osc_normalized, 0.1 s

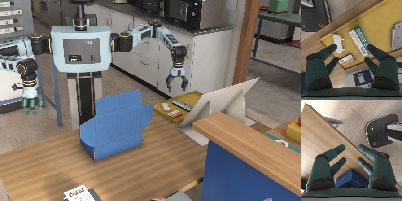R 419 -235 160, 0 0 -100, -94 34 0, 28, tips 19 -22 131, 19 22 131, -19 22 131, -19 -22 131. L 185 530 130, 0 0 -100, 4 100 0, 67, tips 19 42 131, 19 -41 131, -19 -41 131, -19 41 131. Base. Camera 1788 33 890, -87 19 -45, 19 98 3

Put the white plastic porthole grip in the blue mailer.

[0.000, 0.000, 0.000, 0.000, 0.000, 0.000, 0.49, 0.000, 0.000, 0.000, 0.000, 0.000, 0.000, 0.000, 0.000, 0.000, 0.000, 0.000, 0.000, 0.042, -0.096, -0.023, 0.000, 0.000, 0.000, -0.20, 0.000, 0.000, 0.000, 0.000, 0.000, 0.000, 0.000, 0.000, 0.000, 0.000, 0.000, 0.000, 0.000, 0.000, 0.000]
